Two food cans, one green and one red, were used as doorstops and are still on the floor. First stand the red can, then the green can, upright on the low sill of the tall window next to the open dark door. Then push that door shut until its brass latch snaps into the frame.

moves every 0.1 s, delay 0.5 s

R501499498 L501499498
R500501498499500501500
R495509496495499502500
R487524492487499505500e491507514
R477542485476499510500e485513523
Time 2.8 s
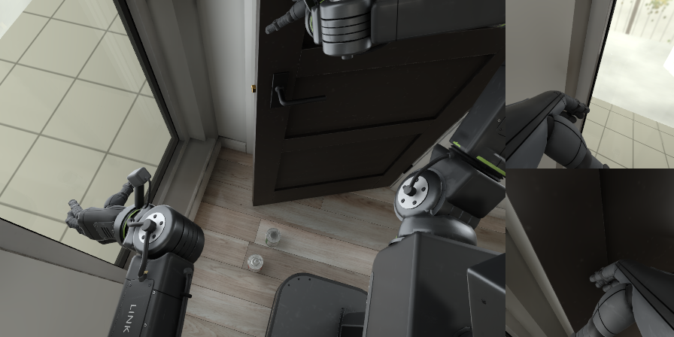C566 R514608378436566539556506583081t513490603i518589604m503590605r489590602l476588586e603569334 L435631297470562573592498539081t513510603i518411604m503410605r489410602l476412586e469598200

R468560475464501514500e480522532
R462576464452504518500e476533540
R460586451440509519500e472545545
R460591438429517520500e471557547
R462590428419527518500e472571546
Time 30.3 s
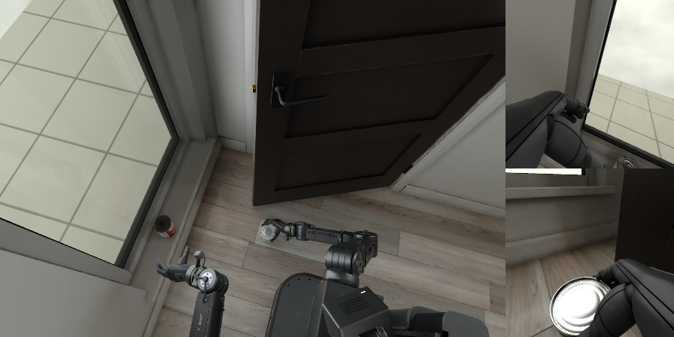C566 R518897348440575471456500590072t510495604i517582606m504576605r490576602l476589585e611823317 L435772297471562573592498539081t513510603i518411604m503410605r489410602l476412586e469739200

R447455515
R447455514
R447455514500501500500e456493525
R446456514500502500500e453494521
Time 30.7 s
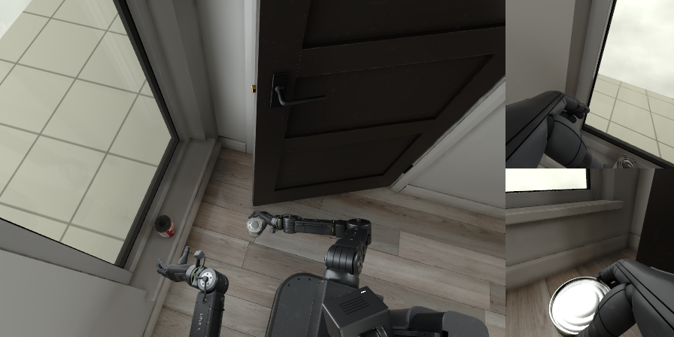C566 R501882353440574471457500590072t512495604i517582606m504576605r490576602l476589585e605820328 L435772297471562573592498539081t513510603i518411604m503410605r489410602l476412586e469738200

R446456514e450494516
R445457513501503500500e448495511
R445458513e445495507
R444460512501503501500e442495503
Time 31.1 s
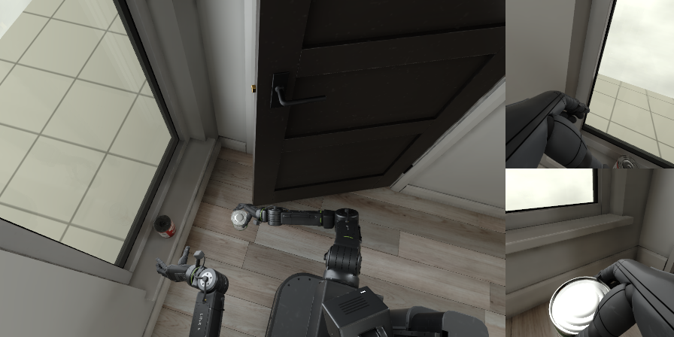C566 R483868358439574471458500591072t512495604i517582606m504576605r490576602l476589585e593819337 L435772297471562573592498539081t513510603i518411604m503410605r489410602l476412586e469738200

R442461512500503501500t507551494m499484498e439493498
R441463511500504501500e436491493
R439466510500505500500e432488489
R437471510500506500500e429484484
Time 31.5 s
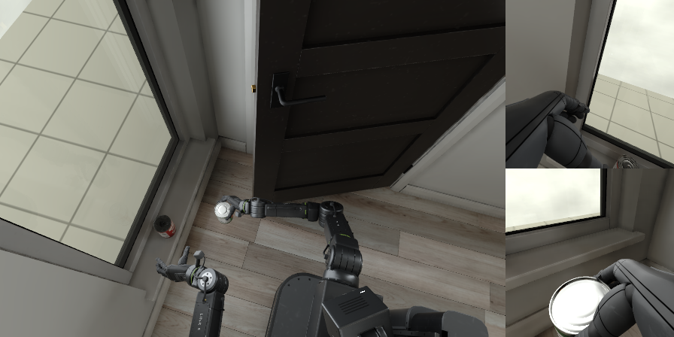C566 R465855363439574472460501592072t512495604i517582606m504576605r490576602l476589585e577817344 L435772297470562573592498539081t513510603i518411604m503410605r489410602l476412586e469738200

R436477509501508500500e427479478
R441487508501509501500e430476474
R448496506501509500500
R461505503501509500500
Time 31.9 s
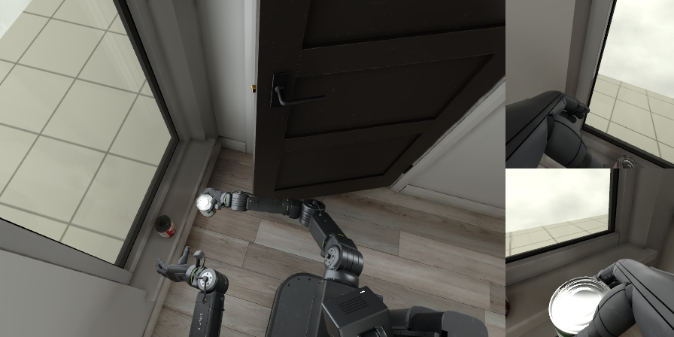C566 R446843368438574475463501593072t513495604i516582606m503576605r490576602l476589585e557815344 L435772297470562573592498539081t513510603i518411604m503410605r489410602l476412586e469738200

R473510501501508500500t504551494
R486509499501506500500
hold
hold
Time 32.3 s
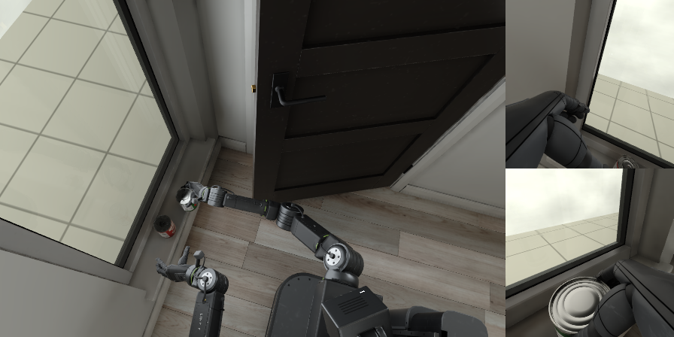C566 R426836372436574480471501596072t514495604i516582606m502576605r490577602l476589585e534809339 L435772297470562573592498539081t513510603i518411604m503410605r489410602l476412586e469738200

hold
hold
Rt504550494i501476502m501484498
hold
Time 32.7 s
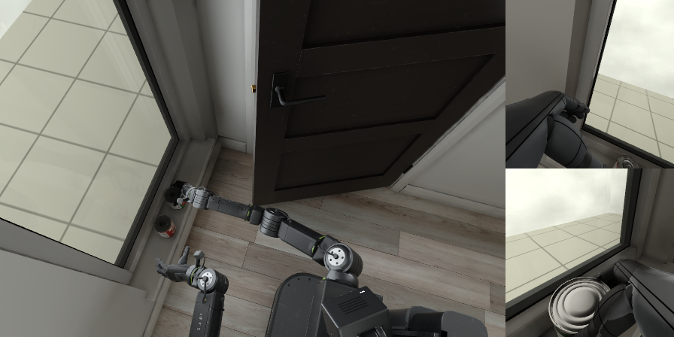C566 R415838374435574486479500598072t513495604i516582606m502576605r490577602l476589585e520802331 L435772297471562573592498539081t513510603i518411604m503410605r489410602l476412586e469738200

hold
R502497498
hold
R502497499
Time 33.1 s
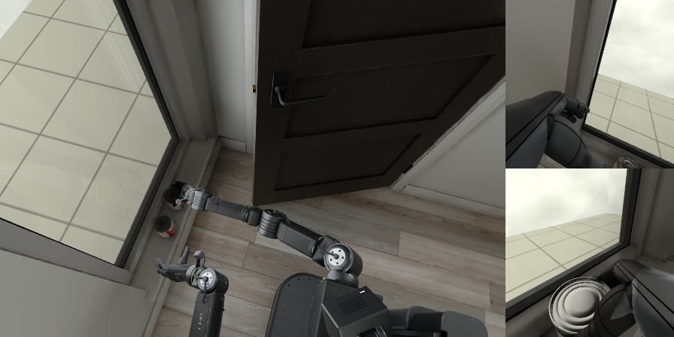C566 R414839374434574487480500598072t513495604i516582606m502576605r490577602l476589585e519801331 L435772297471562573592498539081t513510603i518411604m503410605r489410602l476412586e469738200

hold
hold
R501498499
R502501499
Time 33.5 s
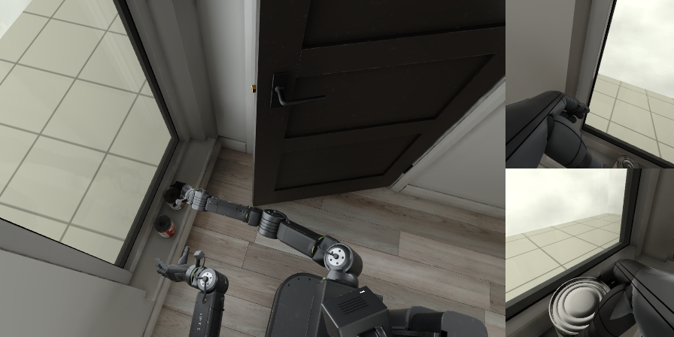C566 R414839373434574487480500598072t512495604i517582606m503576606r490577602l476589585e519802331 L435772297471562573592498539081t513510603i518411604m503410605r489410602l476412586e469738200

R502503499
R503504499
R503504499
R502504499
R501505499
R501498499
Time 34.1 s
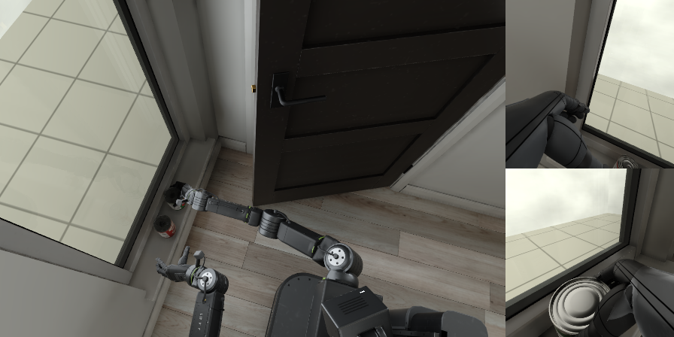C566 R415839373434574487480500598072t512495604i517582606m503576606r490577602l476589585e519802331 L435772297471562573592498539081t513510603i518411604m503410605r489410602l476412586e469738200

hold
hold
hold
hold
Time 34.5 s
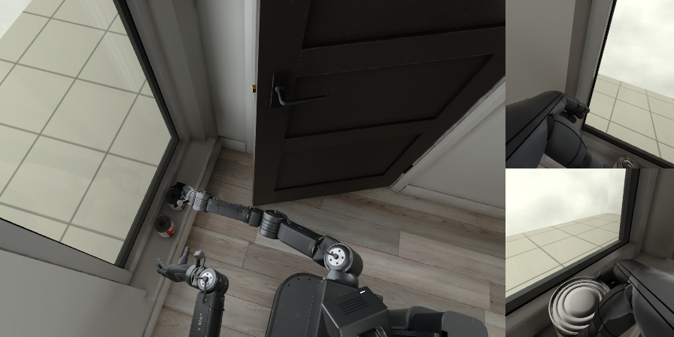C566 R415841373434574487480500598072t513495604i517582606m503576606r490577602l476589585e520803330 L435771297471562573592498539081t513510603i518411604m503410605r489410602l476412586e469738200

hold
Rt503540498i500481502m499487498
R500500499t501515502i500493502m500495500
R500499499t500499500i500501500m500501500
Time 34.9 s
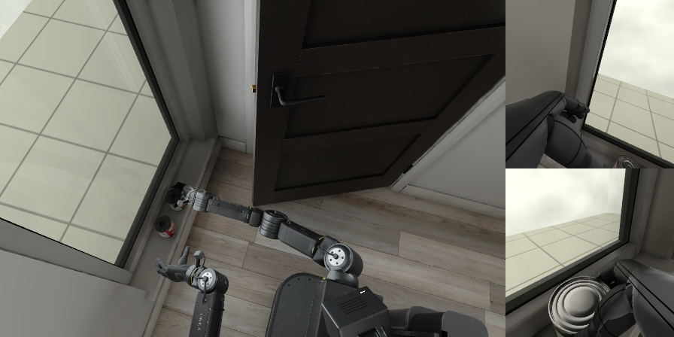C566 R415841373434574487480500598072t513495604i517582606m504576606r490577602l476589585e520803330 L435772297471562573592497539081t513510603i518411604m503410605r489410602l476412586e469738200

R501499499i500501500r500502500l500502499
R502497500t500500501i500502499m500502500r500503500l500503498
R504494500t501500500i500502499m500502500r500503500l500503498
R509487502503497502500t501498500i500506498m500506500r500506500l500505496
R516480503506493505500t501494497i501515492m500516497r500514498l499509493
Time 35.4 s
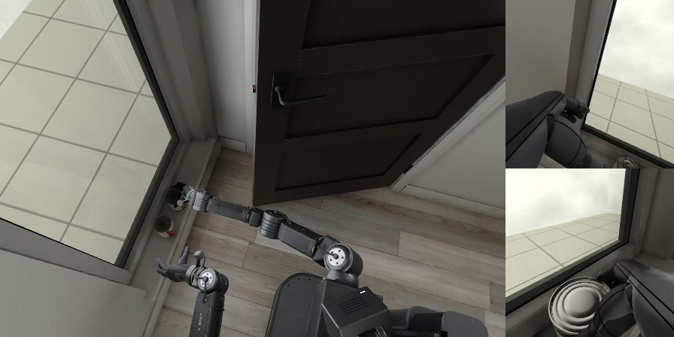C566 R415841373434574487480500598073t513494604i517582606m503576606r490577602l476589585e520803330 L435772297471562573592498539081t513510603i518411604m503410605r489410602l476412586e469738200

R530474506511490508500t501491495i501518489m500516496r500514497l499508493
R542470507514488509500t500495497i501510494r500511497
R555472506518489508500i501502499l501500500
R564477504521490507500i500497503l501499501
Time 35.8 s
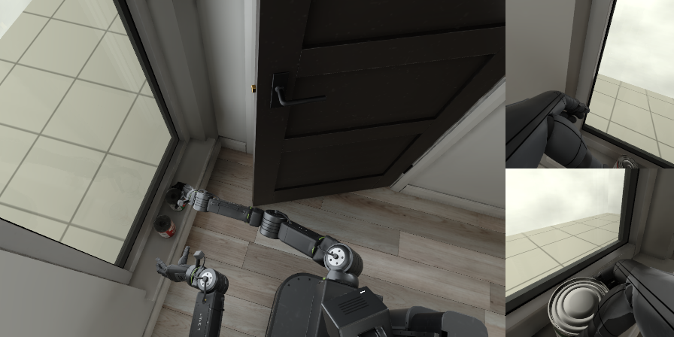C566 R416841373434574487480500598079t512489603i516584606m504578606r490579602l476591583e520803331 L435772297471562573592498539081t513510603i518411604m503410605r489410602l476412586e469738200

R569486500523494504500t500501500i500495503r500501500l500499501e579512523
R572492498524498502500l500497502
R572496494523502499500i500498501l500496503
R573499492523505497500l500496503
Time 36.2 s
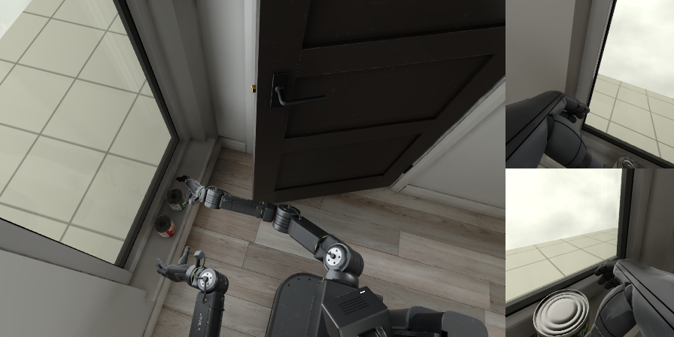C566 R426832376430571489471486595081t513482599i517600597m503595602r490595599l476599577e533809337 L435772297471562573592498539081t513510603i518411604m503410605r489410602l476412586e469738200

R573499490522509496500l500498502e564507492
R572499489522511495500e560505488
R572498489521513494500e557502486
R572497490520514493500e554500484
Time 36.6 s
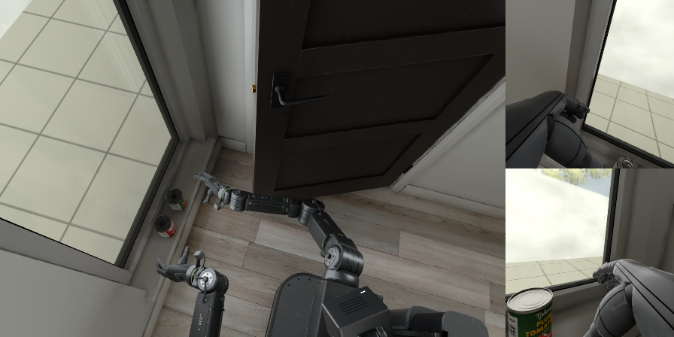C566 R448828376428569503467461586081t513483599i518595600m503596602r490596599l476596579e559814345 L435772297471562573592498539081t513510603i518411604m503410605r489410602l476412586e469738200

R572495491519515492500e551497484
R572493493519516491500e549494483
R571492496518517490500
R570491500517517490500e545497471
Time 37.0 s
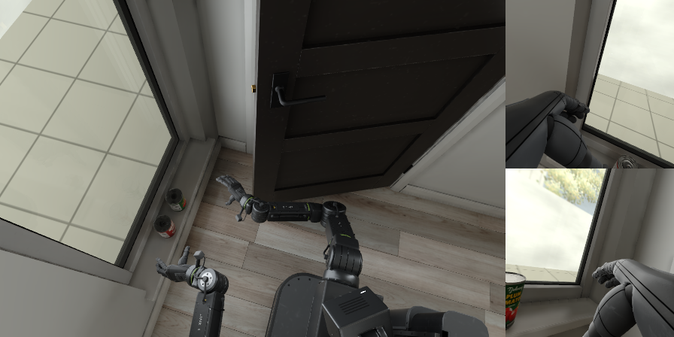C566 R469828373432569524471445578081t513484600i518595601m503596602r490596599l476594581e581817343 L435772297471562573592497539081t513510603i518411604m503410605r489410602l476412586e469738200

R563491505514515489500e540499468
R554492510512514489500e533503466
R539494514508511490500e521501477
R525496516506508492500
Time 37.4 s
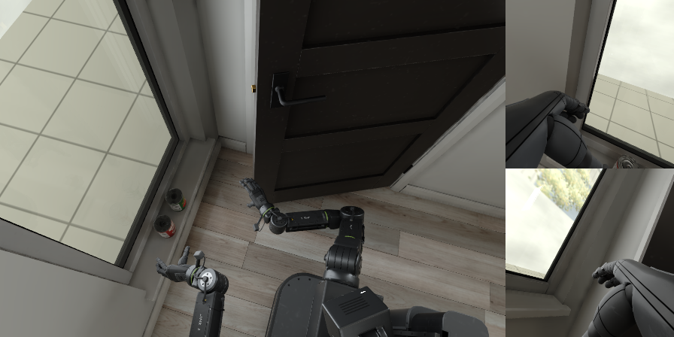C566 R495826370446567551477430567081t513484600i518595601m503596602r490596599l476593582e599816338 L435772297471562573592498539081t513510603i518411604m503410605r489410602l476412586e469739200

R513497512503505494500
hold
hold
hold
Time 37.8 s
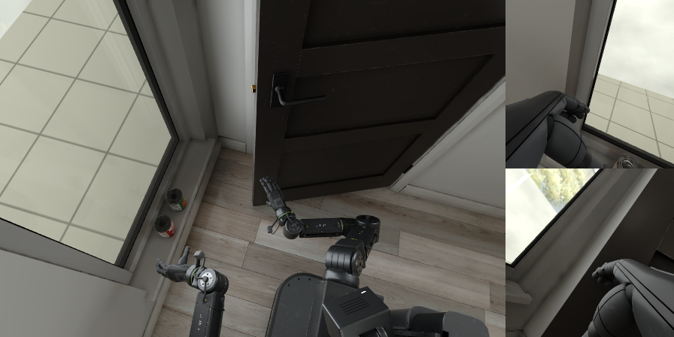C566 R515823372463563568478423560081t513484600i518595601m503596602r490596599l476593582e612815328 L435771297471562573592498539081t513510603i518411604m503410605r489410602l476412586e469738200

hold
hold
hold
hold
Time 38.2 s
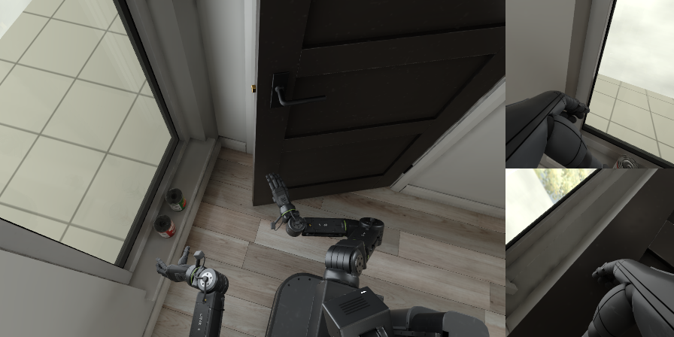C566 R520822376471563572476422558081t513484600i518595601m503596602r490596599l476593582e615814325 L435772297471562573592498539081t513510603i518411604m503410605r489410602l476412586e469738200

R500500500
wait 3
R500499505
R499499511500499501500
R498499515
R497499516
R497499517500501500500
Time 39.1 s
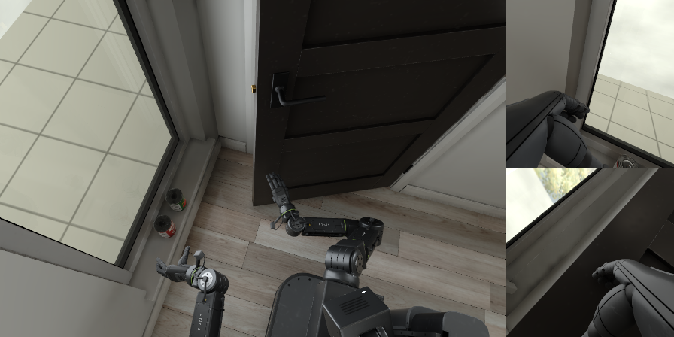C566 R520823376471563572476422558081t513484600i518595601m503596602r490596599l476593582e615814326 L435772297471562573592498539081t513510603i518411604m503410605r489410602l476412586e469738200

R496499519500503500500
R495499524499505500500e486502512
R494499528499506500500e483502515
R493498532499507500500e480502516
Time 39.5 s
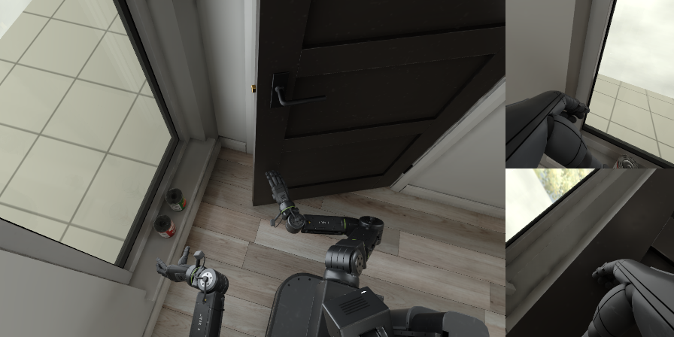C566 R520823380471563572476422558081t513484600i518595601m503596602r490596599l476593582e614814327 L435772297471562573592498539081t513510603i518411604m503410605r489410602l476412586e469738200

R493499535500508500500r499501500e477502516
R493498538500509500500
R494499539500509500500
R494498540499509500500
